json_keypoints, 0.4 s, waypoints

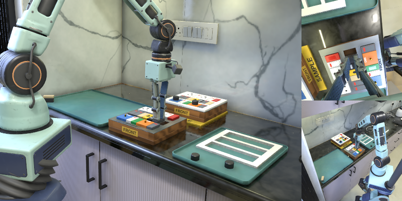R 314 -325 72, -1 0 -100, -89 45 1, 14. Base. Camera -719 -489 421, 94 18 -28, 19 -98 3
{"arm": {"points": [314.8, -325.8, 191.6, 329.3, -333.0, 71.5, 298.8, -317.5, 71.8]}, "base": [0.0, 0.0, 0.000]}

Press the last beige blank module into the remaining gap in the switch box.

{"arm": {"points": [334.5, -279.0, 237.6, 367.1, -295.6, 117.2, 299.4, -261.3, 118.1]}, "base": [0.0, 0.2, 0.000]}
